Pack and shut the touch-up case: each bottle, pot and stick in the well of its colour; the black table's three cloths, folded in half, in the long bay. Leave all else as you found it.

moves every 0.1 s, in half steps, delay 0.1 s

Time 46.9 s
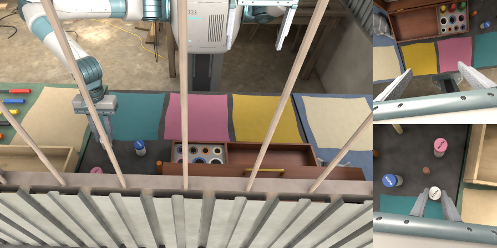C551 R427685383499598479400500505035e376601462 L548607404500600500400500504128e620555446

R518406499
R537398493
R570418485
R600446478e564452441
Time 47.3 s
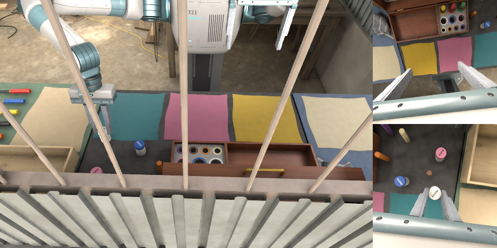C551 R430672382499598479400500505035e378596463 L548606404500600500400500504128e620555446

R621474474e578458425
R631488470e587462419
R633494472e591472418
R635498471e597476419
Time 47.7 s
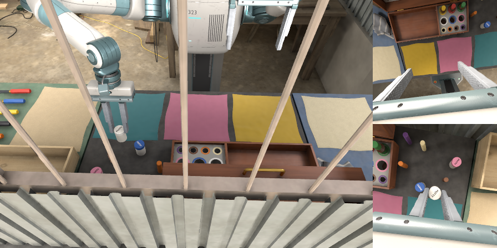C551 R448667378499598479400500505035e388589453 L548607404500600500400500504128e620554446

R635498469e600480423
R635498469e604484424
R635498469e607488428
R635498471e609492431
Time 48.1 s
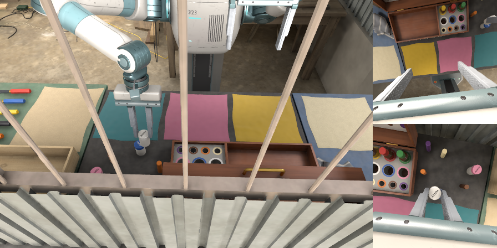C551 R468667373498598480400499505035e403585442 L548606404500600500400500504128e620554446

R635496469e612496437
R633498472e615500440
R633498470e616504444
R633498470e619506450
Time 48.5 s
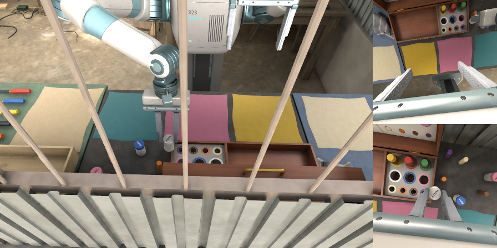C551 R488667368498598480400499505035e420583432 L548607404500600500400500504128e620554446

R633498470e622510453
R633500472e624516457
R631504472e623522461
R623512473e618526466
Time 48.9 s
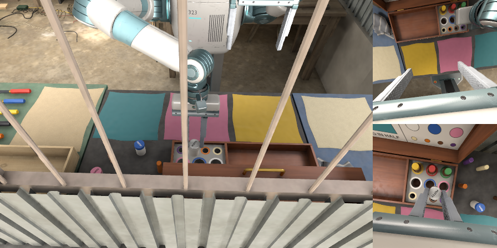C551 R509667363499598480400499505035e438584424 L548607404500600500400500504128e620554446

R596530478
R568544485
R537548493
R516540497
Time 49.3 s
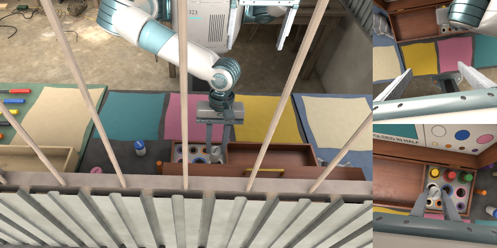C551 R524672359498598480400499505035e454588419 L548607404500600500400500504128e620554446

R504524499
R500512502
hold
hold
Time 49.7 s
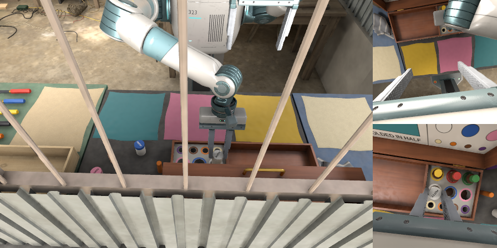C551 R525676359499598479400500505035e456591418 L548607404500600500400500504128e620554446

hold
hold
hold
R496498503
R494498503
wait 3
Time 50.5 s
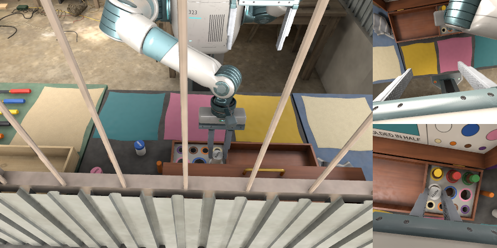C551 R525677359499598479400500505035e456591418 L548607404500600500400500504128e620554446

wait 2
R500500502
R500502502
R501506504
R500510502
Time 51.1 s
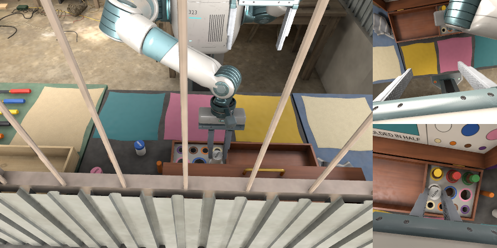C551 R525677359499598479400500505035e456591418 L548607404500600500400500504128e620554446

R498512502
R498512502
R498510502
R498510502
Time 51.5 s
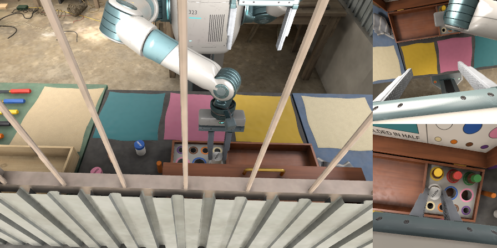C551 R525679359499598479400500505035e456592418 L548607404500600500400500504128e620554446

R500510502
R500512502
R500512502
R498512502
